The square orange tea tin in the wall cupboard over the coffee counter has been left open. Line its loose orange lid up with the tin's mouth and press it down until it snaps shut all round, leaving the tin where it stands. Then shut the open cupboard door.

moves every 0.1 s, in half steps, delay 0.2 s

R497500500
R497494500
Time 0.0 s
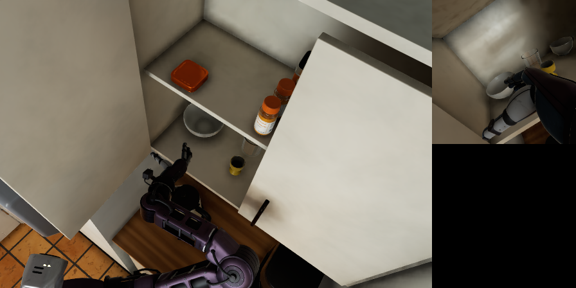C559 R485717373465530589593503536081t513490603i518589604m503590605r489590602l476588586e531705288

R497480500e502484499
R496462501e502466499
R496448501e502454499
R494444499e500454497
R497448500e502456499
R497452500e503456500
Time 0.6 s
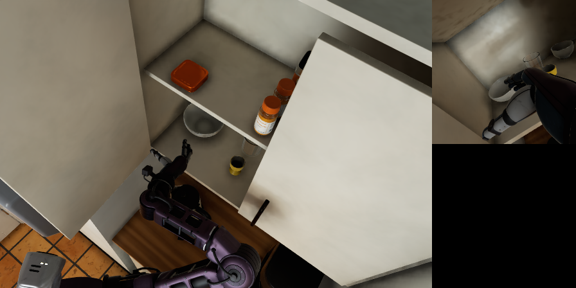C559 R485710373465530589593503536081t513490603i518589604m503590605r489590602l476588586e531697287

R498460501e504458502
R497474500e505468504
hold
hold
hold
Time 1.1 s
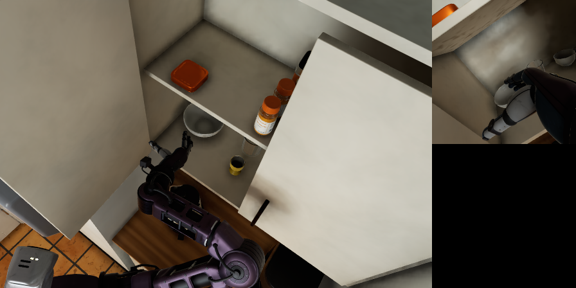C559 R485700373465530589593503536081t513490603i518589604m503590605r489590602l476588586e532688288

hold
hold
R489480496502498489500e489482486
R483460490505496479500e477462469
R478442484506494468500e470454460
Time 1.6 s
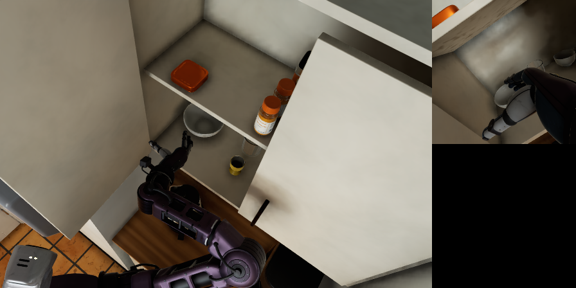C559 R484698372465531589593499537081t513490603i518589604m503590605r489590602l476588586e531687287

R476432481507494462500
R479428481506496458500
R484428485506498458500
R486430488508500457500
R489432488506502458500e476478478
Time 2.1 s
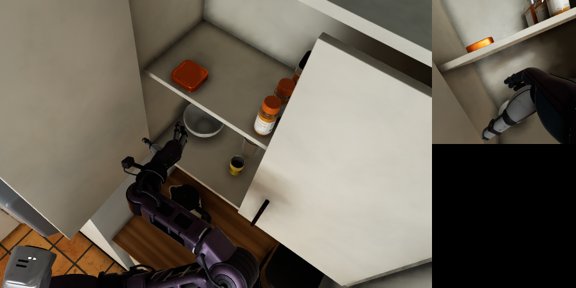C559 R480684369472536589588472539081t513490603i518589604m503590605r489590602l476588586e523677278

R490436490506506458500e477480482
R492440493504508458500
R497446500501510457500
R502450503497512460500
R508454507496514461500
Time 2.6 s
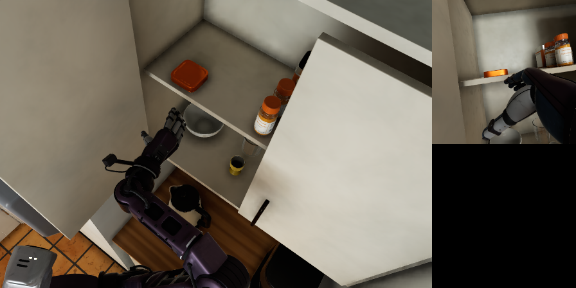C559 R480668367492540591572439533081t513490603i518589604m503590605r489590602l476588586e516671273

R510460510494514462500e481486501
R513466515491514462500e494494519
R517470517487516462500e495496521
R521472519485516463500
R519474519483516463500e488492514
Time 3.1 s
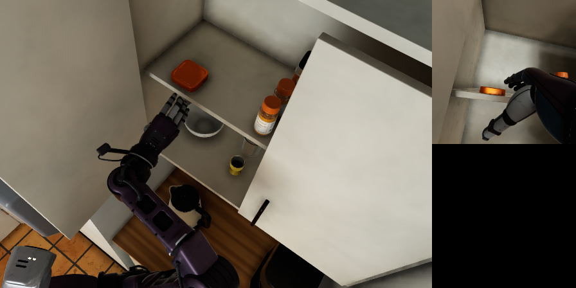C559 R485660369516546587554422531081t513490603i518589604m503590605r489590602l476588586e512667275

R517476517481514464500e491494519
R518478514479514465500e490494517
R521478515478514467500e490492513
R522476513475512466500e491494514
R522476509475510469500e495498516
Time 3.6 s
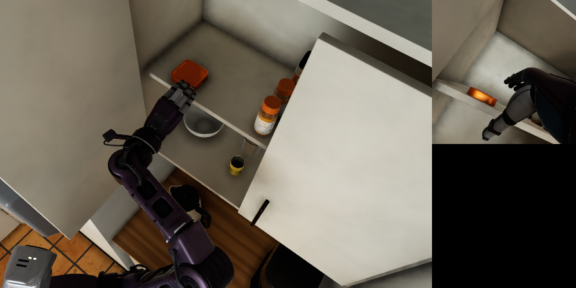C559 R490655373538551577536415539081t513490603i518589604m503590605r489590602l476588586e508665278

R520474507472508469500e496500515
R521472505470508470500e498500514
R520468500470504470500e498498514
R522466496469500471500e499500508
R522462493469496471500e501500504
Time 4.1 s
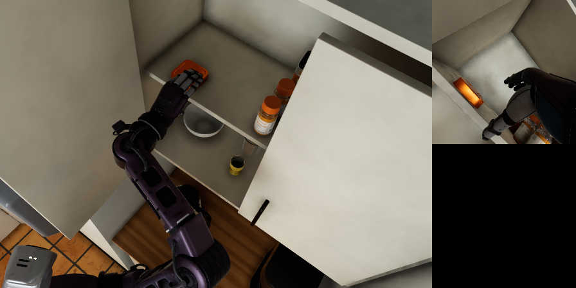C559 R498648374558556560515421559081t513490603i518589604m503590605r489590602l476588586e507665282

R523458488470494473500e500500503
R522458486470490473500
R519462486475490476500
R513470488481490481500
R507482492490494490500
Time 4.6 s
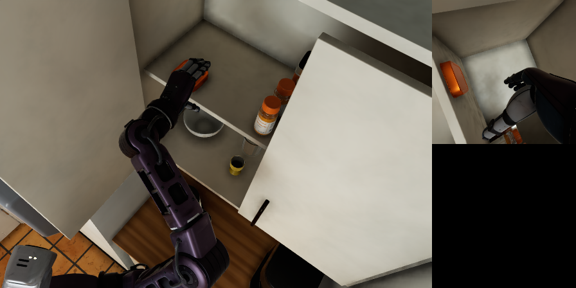C559 R503640371565556551497435576081t513490603i518589604m503590605r489590602l476588586e507664282

hold
hold
hold
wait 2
R494500499
R492498499
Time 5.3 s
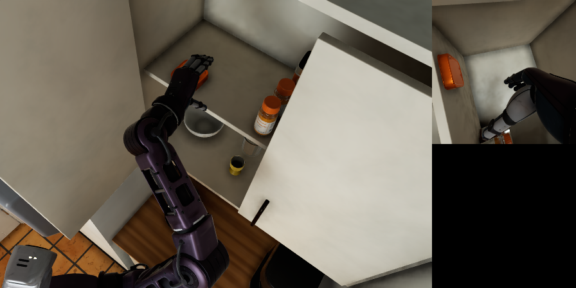C559 R505637370567555550492438578081t513490603i518589604m503590605r489590602l476588586e507664282

hold
hold
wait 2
R506504495492498493500t500501500i500499500r500499500
R516506488487498485500r500498500l500499501
R529510481479498478500t500508502i500496501m500496500
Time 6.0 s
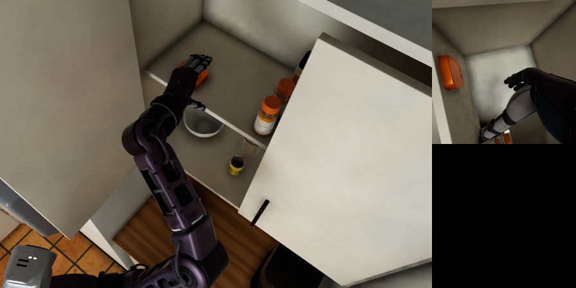C559 R504637370567555550492438578081t513490603i518589604m503590605r489590602l476588586e507664282

R534510475477496475500t500501501i500499501m500497500r500498500l500498501
R537512475475496473500r500499500
R537512475474496472500t500499500i500499500m500499500r500498500
R537512475474496472500r500499500
R534512475474496472500t500502501r500498500l500499501
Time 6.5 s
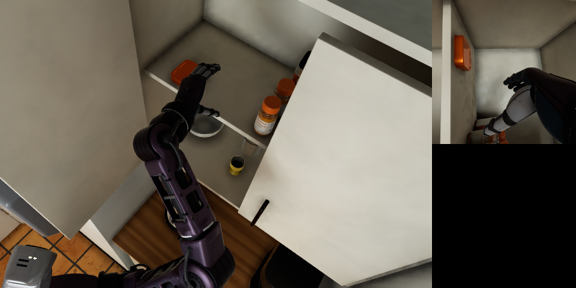C559 R512640365575550543480456587081t513493604i518587605m503587605r490587602l476586587e511667279

R535512474474496472500t500507501i500498501m500499500
R537514475473498473500t500502500i500499500r500498500l500498501
R537514475473498473500t500506501i500495501m500498500
R535512477474498472500t500499500i500499500m500497500r500498500
R530510480478496477500t500502501i500498500r500499500
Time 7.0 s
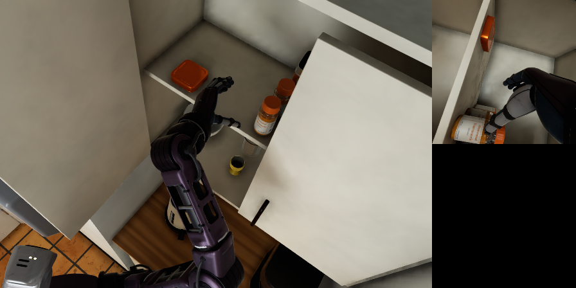C559 R523643358585539535469484594075t513497605i518583606m503585605r490584602l476584588e516670276

R523508483484498482500t500514502i500492501m500494500e503504480
R513504490490500490500t499500500i500499500m500499500e497498482
Rt500508500i500496500m500497500
Rt500491498i500505499m500502500l500499500
R494500502m500502500
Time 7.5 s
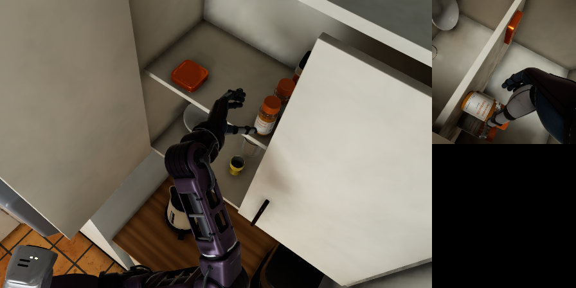C559 R529644355590531532466500594063t512504606i518578606m503581605r490583602l476583588e517671273

Ri500505499l500499501
R506502505
R524504509l501499501
R542508516l500501500
R554510522
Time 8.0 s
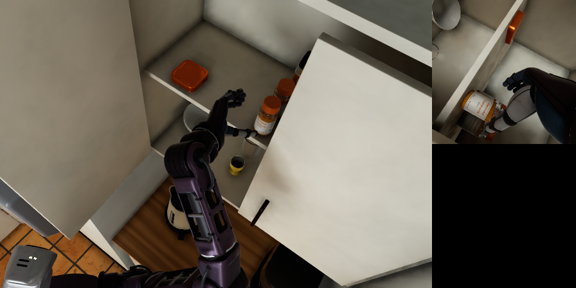C559 R530645355590531532466500594073t512497605i518582605m503582605r490583602l476582589e517672273

R549508523
R535504517
R516502508
hold
R497498500
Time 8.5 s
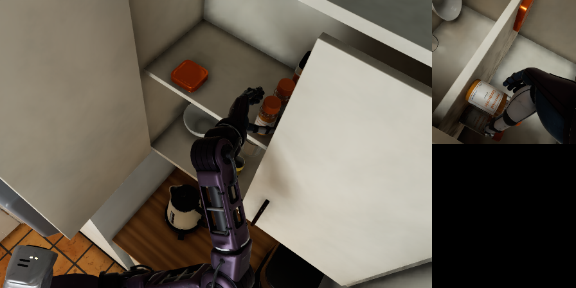C559 R541646359589531532466500594074t513496605i518583605m503582605r490583602l477582589e521675276

hold
Rt500510500i500487500m500488500r500488500l500490503
Rl500489503
Rt500509499i500489500m500488500r500489500l500487502
Rt500508499i500488500m500488500r500488500l500491499
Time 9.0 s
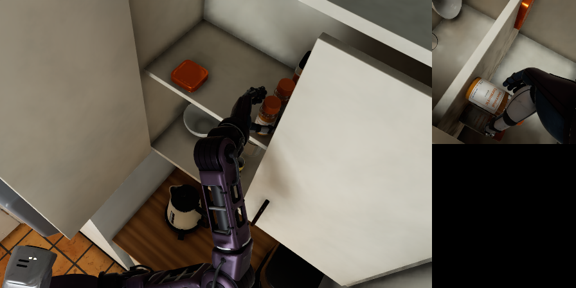C559 R542646359590531532466500594061t513502605i518575605m503576605r490576602l477576591e521675276

Rt500510500i500488500m500488500r500488500
Rt500511500i500495500m500495500r500495500l500499499
Rt500499500r500494500l500495500
Rt501506499i500496499m500499499
Rt501513498i500491498m500496498
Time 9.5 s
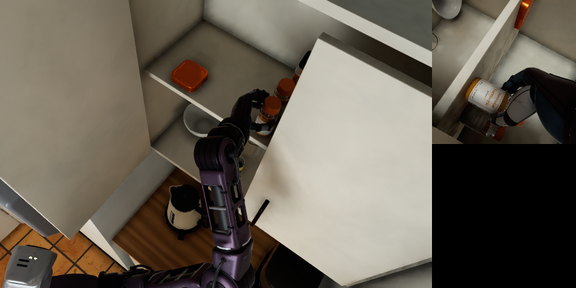C559 R541646359590531532466500594039t512512605i518563606m503563606r490562602l477564592e521675276

Rt501519497i500490498m500495499l500499500
R496498501t501518497m500496499
R494494499t501519497i499489498m500494499r500497500
R494488499
R496482501i499488498r500497499
